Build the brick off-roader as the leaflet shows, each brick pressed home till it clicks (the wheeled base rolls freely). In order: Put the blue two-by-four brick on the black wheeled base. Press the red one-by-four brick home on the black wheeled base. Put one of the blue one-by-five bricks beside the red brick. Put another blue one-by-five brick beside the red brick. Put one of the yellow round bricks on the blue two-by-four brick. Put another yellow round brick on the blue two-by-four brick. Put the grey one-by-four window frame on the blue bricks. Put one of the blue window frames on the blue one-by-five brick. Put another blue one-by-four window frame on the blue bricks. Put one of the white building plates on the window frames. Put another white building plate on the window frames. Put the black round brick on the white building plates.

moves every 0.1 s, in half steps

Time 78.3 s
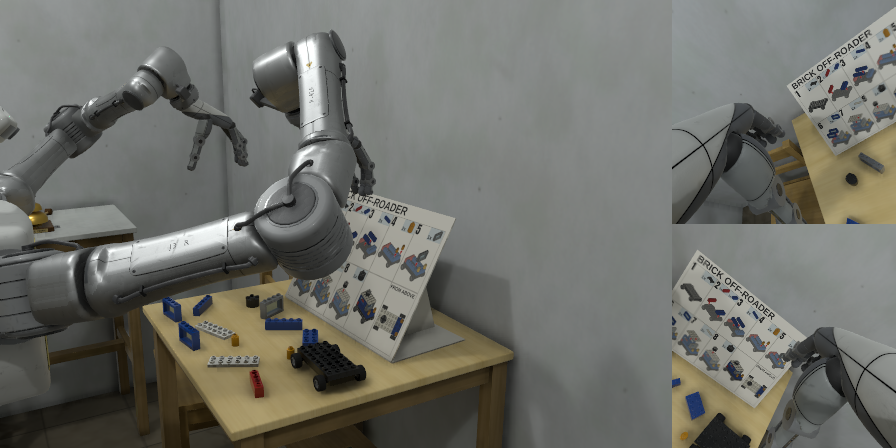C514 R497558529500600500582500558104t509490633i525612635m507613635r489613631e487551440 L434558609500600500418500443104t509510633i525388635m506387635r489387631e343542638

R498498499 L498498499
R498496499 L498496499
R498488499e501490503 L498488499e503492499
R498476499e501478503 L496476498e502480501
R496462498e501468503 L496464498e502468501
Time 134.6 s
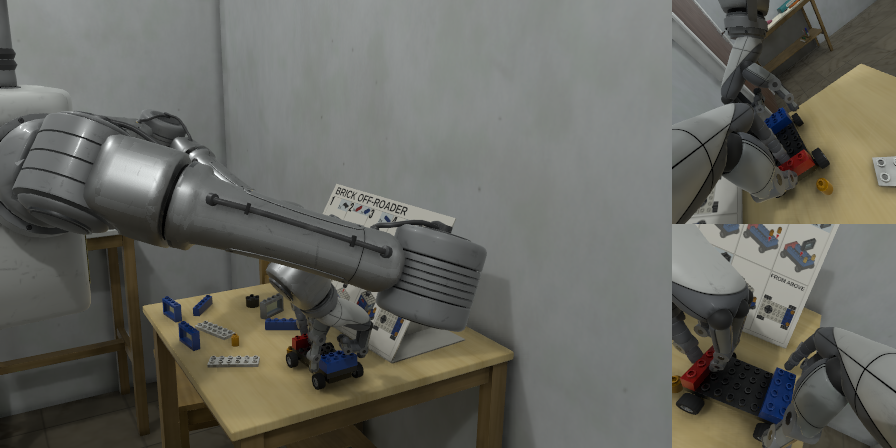C514 R500629511488597522588500547056t511502634i517600636m507547580r489543571e522558413 L486628534504600495449506586002t517462634i517437636m507451567r489453560e404542596

R498462499 Lt504480493i504521492
R502436492498500499500
R511414479495500497500
R524404458493500496500
R535408437493500496500 Lt504476490i504525489
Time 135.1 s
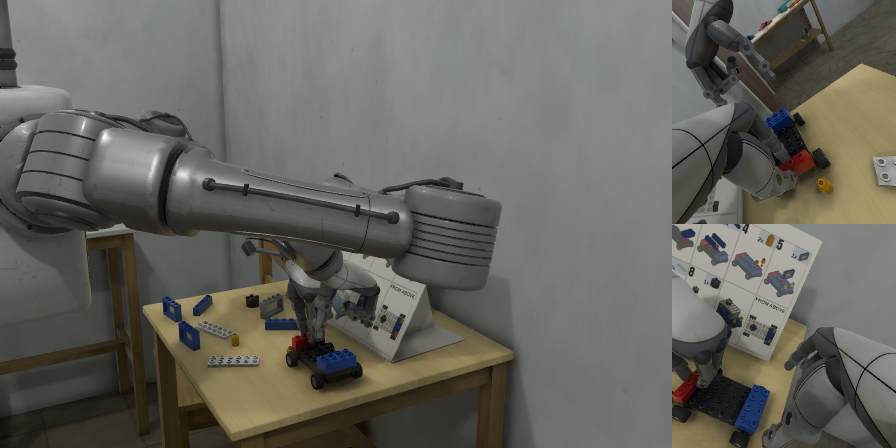C514 R503610505491598519589500547056t511502634i517600636m507547580r489543571e525545410 L486628534504600494449507586002t516462634i518436636m507451567r489453560e404542596

R545418419493500496500 Lt505472487i505529486
R550428409492500498500 Lt505473488i506528487
R555438404490500497500 Lt504480493i504520492r500500499
R557448401491500495500
R556460403493502496500
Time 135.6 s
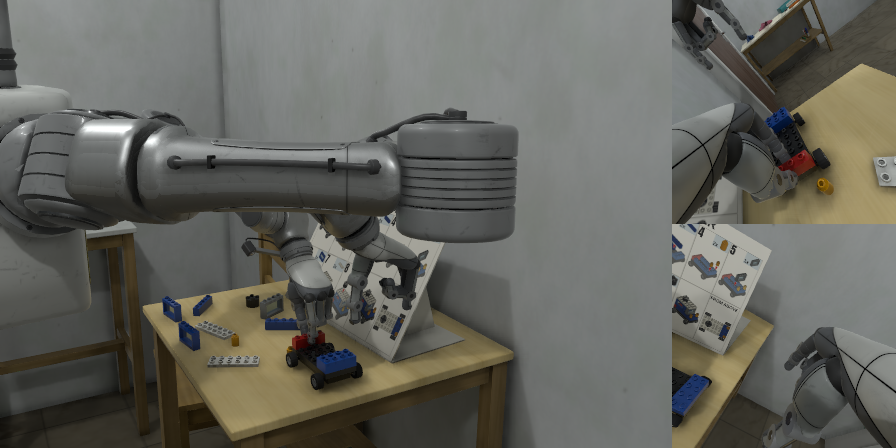C514 R516595484494599513589500546056t511502634i517600636m507547580r489543571e522525384 L486628534504600495449506586003t516462634i518437636m507451567r489453560e404542596

R553472408493502496500 Lt504478492i503523491
R544488426495500497500 Lt505473489i504527488r500500501
R530504448495500497500 Lt506469486i504531485
R516510470 Lt505470487i504530486
Lt505474489i505525489
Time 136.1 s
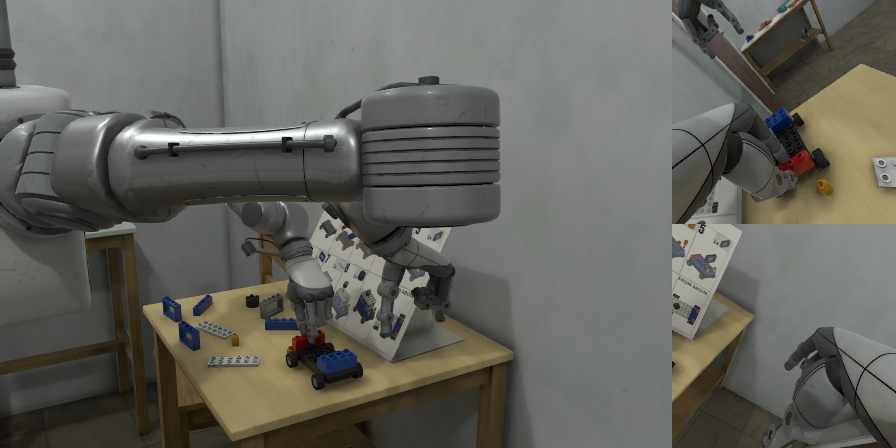C514 R526593466496600508589500546056t511502634i516600636m507547580r489543571e513518367 L486628534503600495449506586002t517462634i517437636m507451567r489453560e404542596

R499500497 Lt504480492i503520492r500500499
hold
hold
hold
hold
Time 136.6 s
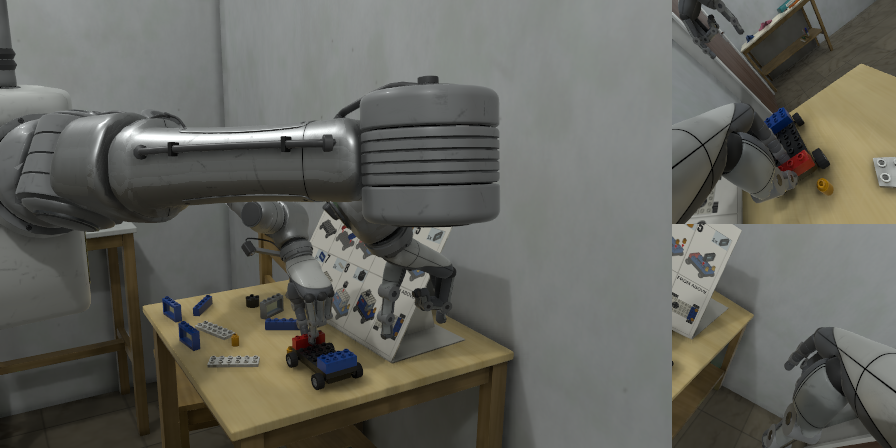C514 R527593466496600508589500546056t511502634i516600636m507547580r489543571e513518366 L486628534503600495449506586003t516462634i517437636m507451567r489453559e404542596

R496500503
hold
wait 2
Lt503490497i502510497
L498496499t500499500i500501500
Lt500501500i500499500
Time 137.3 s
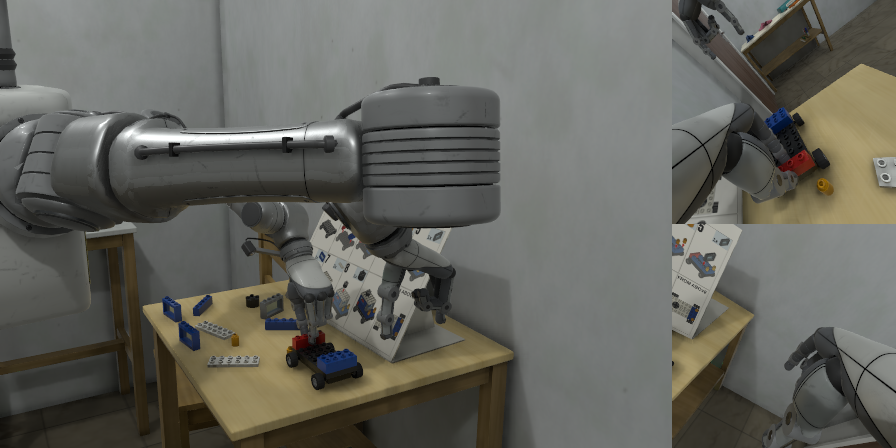C514 R526593466496600508589500546056t511502634i516600636m507547580r489543571e513518367 L486628534503600495449506586003t516463634i517436636m507451567r489453559e404542596

hold
Lt500500499i500500499
L496496500t500501500i500499500
L496478500t499504500i499495500m500500501r500500501
L495460504500502500500t499509500i499491499m500499504r500502505
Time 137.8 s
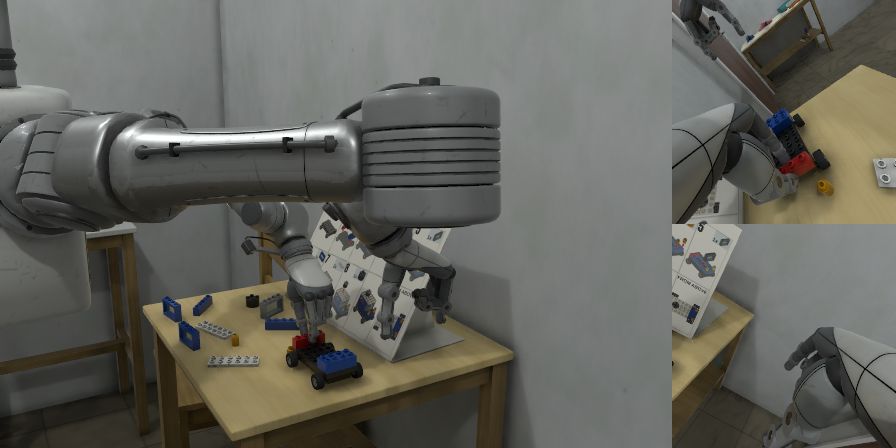C514 R526593466496600508589500546056t511502634i516600636m507547580r489543571e513518367 L486627534503600495449506586008t516466634i517433636m507451568r489453559e403541597

L487454529502512501500t498510500i499490499m500501505r500503507
L474460559504524502500t499507500i500493500m500502508r500503507
L463474582504534502500m500501505r500501506
L458492598504540502500m500499504r500501505e469508511
L455508603504540502500m500500502e478514507
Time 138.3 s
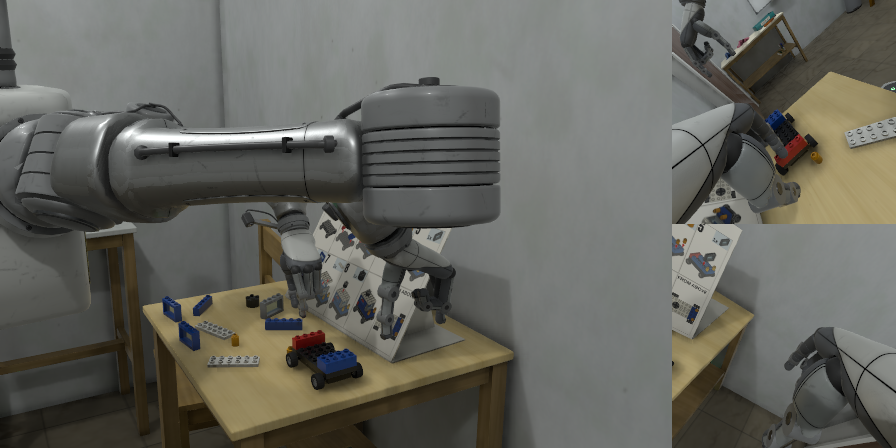C514 R526593466496600508589500546056t511502634i516600636m507547580r489543571e513518367 L481619547502600497466504594022t514475634i516423636m507452576r489456569e396538600

L457516599504540502500m500500502e485514503
R496498498 L462526589504536502500m500500502e501520498
L468532574504532505500m500500502
L477534549504524505500
L486532527504516502500m500501501
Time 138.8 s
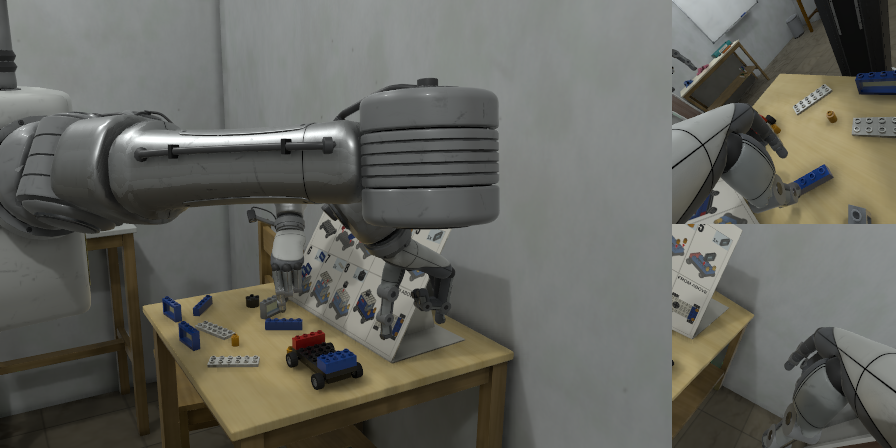C514 R526593466496600508589500546056t511502634i516600636m507547580r489543571e513518366 L471626570500600499498501600022t514476634i516423636m507452579r489457571e394542600

L493520510502508501500m500501501
L495506504
hold
hold
L504510497t500499500i500502500
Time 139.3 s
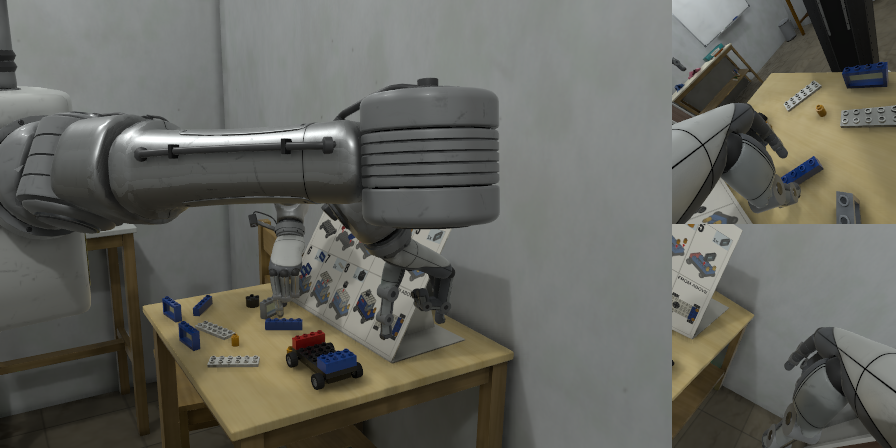C514 R526593466496600508589500546056t511502634i516600636m507547580r489543571e513518366 L471629572500600500502500600022t514476634i516423636m507453580r489457571e395544600

L509522496t501496501i500506500
L506528497
L501528498t501496500i500506500
L497522501t501494500i500506500
L498512499i500506500
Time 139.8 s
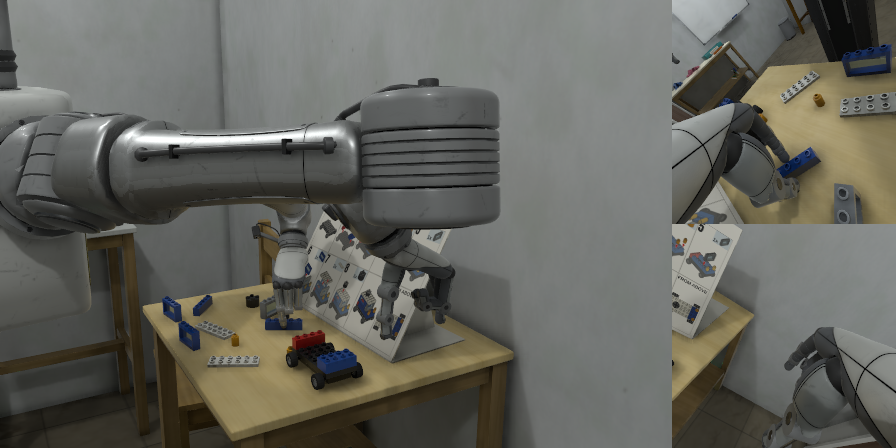C514 R526593466496600508589500546056t511502634i516600636m507547580r489543571e513518366 L472635572500600500502500600011t515469634i517432636m507453580r489457571e397549598

L498504499t501495500i501506500
Lt501495500i501506500
Lt501495500i501506500
Lt500499499i500502499
Lt502484494i503517493m500500499r500499499
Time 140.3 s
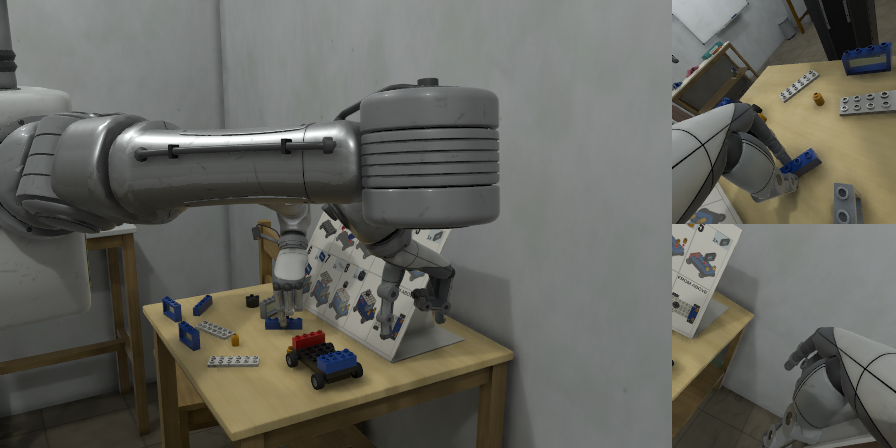C514 R526593466496600508589500546056t511502634i516600636m507547580r489543571e513518366 L472636572500600500502500600004t516466634i517437636m507453580r489457571e398549598

L496496498500502500500t504468486i506532484m500500497r500500497
L498480495500506500500t505457478i508540476m500500496e510486498
L501460489500514500500t505459479r500500497
L509444466500526500500t505459479m500500497r500500497
R498498499 L515442440499540502500t505459479i508540476m500500497r500500497
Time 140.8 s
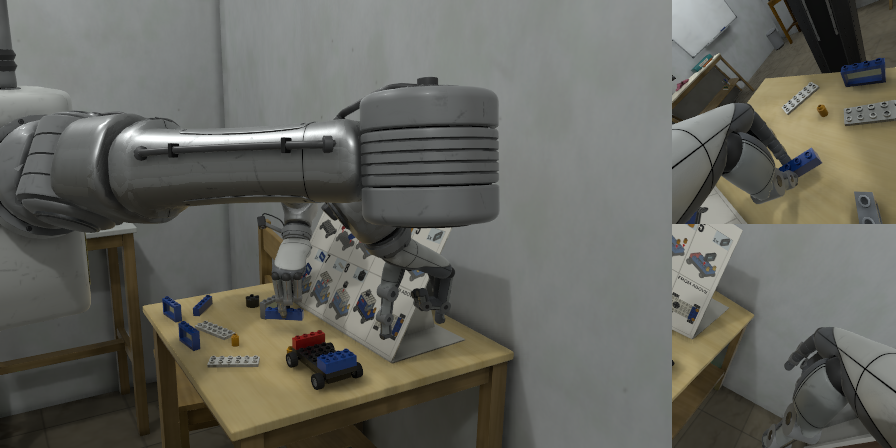C514 R526593466496600508589500546056t511502634i516600636m507547580r489543571e513518366 L473629568500600500512500599001t516463634i518438635m507453576r489456567e400545598

L523446417499548502500t505460479m500500497r500499497e573482468
L529456402499552502500t505460479m500500497r500499497e583484458
L528466395499554502500t505460479i508540475m500500497r500499497e591494446
L529474393498554504500t505460479m500500497r500499497e593504436
L529482393496554503500t505460479m500500497e589506429
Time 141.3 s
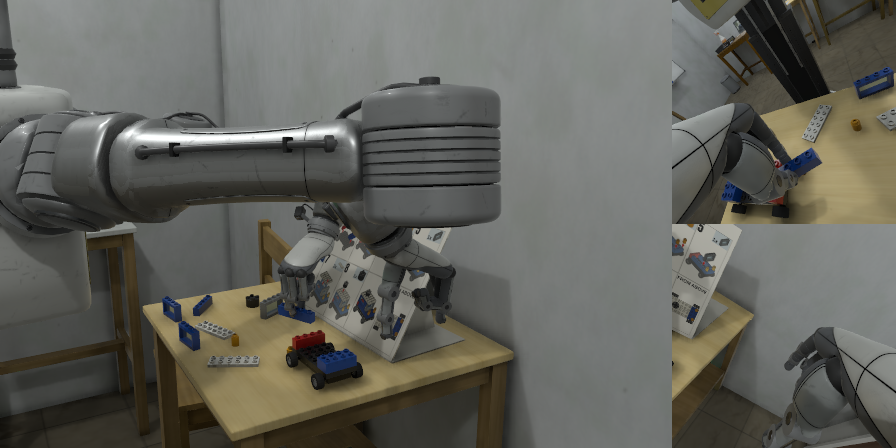C514 R526593466496600508589500546056t511502634i516600636m507547580r489543571e513518366 L481618541498600499560502580001t516463633i518438635m507453570r489455562e420542587

L528490395497552501500t505460479m500499497r500499498e588506422
L524498407497546501500t505460479r500498499e577510423
L520504423497538501500t505460479m500499499e566512426
L511514449500528500500t505460479
L505520473501516498500t505460479
